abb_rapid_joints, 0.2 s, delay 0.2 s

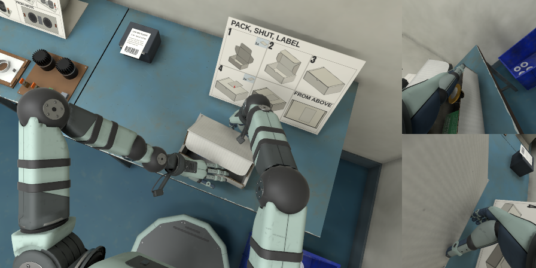R joints 114 -10 14 66 4 -42 -55, 562 -63 889, -18 -45 -87, 35 80 -49, 79, tips 18 -3 106, 18 89 104, 3 89 105, -11 90 102. L joints 115 25 30 125 -7 13 -85, 378 21 877, 4 -13 -99, -29 95 -14, 25, tips 46 -87 63, 23 -121 81, 4 -129 85, -15 -122 81. Torso joints 744. Base. Camera 250 -38 1777, 28 11 -95, 36 -93 -1
T_ROB_R: MoveAbsJ [113.7,-10.5,14.5,65.8,4.3,-42.3,-55.2], vmax, fine, tool0;
T_ROB_R: g_MoveTo 79.4;
T_ROB_R: Set_thumb [17.5,-2.6,105.7];
T_ROB_R: Set_index [18.0,89.3,104.1];
T_ROB_R: Set_middle [3.1,89.5,105.1];
T_ROB_R: Set_ring [-10.6,89.6,102.5];
T_ROB_L: MoveAbsJ [114.6,25.1,30.1,125.4,-7.3,12.7,-85.1], vmax, fine, tool0;
T_ROB_L: g_MoveTo 24.7;
T_ROB_L: Set_thumb [46.4,-87.5,62.5];
T_ROB_L: Set_index [22.6,-120.8,81.1];
T_ROB_L: Set_middle [3.7,-128.7,85.3];
T_ROB_L: Set_ring [-15.3,-122.3,81.2];
Set_torso [744.3];
Set_base [0.0,0.0,0.0];

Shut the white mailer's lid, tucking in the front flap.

T_ROB_R: MoveAbsJ [113.6,-10.0,14.4,66.4,3.6,-41.7,-55.9], vmax, fine, tool0;
T_ROB_R: g_MoveTo 80.3;
T_ROB_R: Set_thumb [16.1,-4.1,105.2];
T_ROB_R: Set_index [18.1,89.1,104.0];
T_ROB_R: Set_middle [3.2,89.9,105.1];
T_ROB_R: Set_ring [-10.5,89.7,102.5];
T_ROB_L: MoveAbsJ [119.1,30.2,29.9,135.4,-6.2,16.8,-86.8], vmax, fine, tool0;
T_ROB_L: g_MoveTo 24.4;
T_ROB_L: Set_thumb [46.4,-87.8,62.6];
T_ROB_L: Set_index [22.6,-120.7,81.2];
T_ROB_L: Set_ring [-16.8,-123.5,79.6];
Set_torso [745.2];
Set_base [0.2,0.0,0.0];
